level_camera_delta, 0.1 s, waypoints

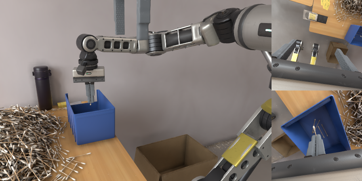R -169 308 812, 0 100 0, -99 0 -14, 1. L -12 34 477, 0 100 0, -39 0 92, 110. Camera 453, 0 32 95, 100 0 0

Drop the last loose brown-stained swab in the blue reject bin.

R500470500500500500540 L500500500
